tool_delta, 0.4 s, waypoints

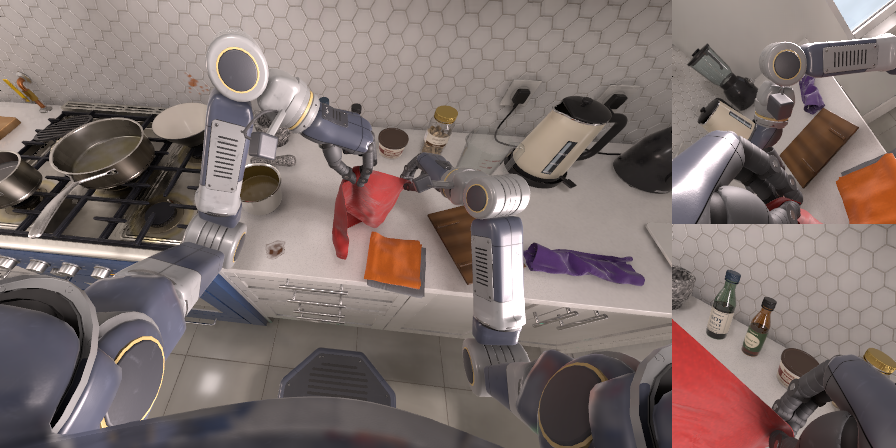R 171 466 410, -29 92 26, -2 -27 96, 0, tips 15 44 122, 24 54 124, 6 54 124, -10 43 56, -22 42 51. L 32 336 313, 17 98 4, -98 17 -1, 0, tips 18 -48 121, 24 -57 126, 6 -50 123, -10 -43 56, -22 -42 51. Base. Head 6 57. Camera 1050, 0 84 54, 100 0 0

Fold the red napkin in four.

R520519488502498474500t503514494i498494497m500493496r500500500l500500500 L513502495501499500500t499489495i497512495m500504498r500500500l501501501 B500500500
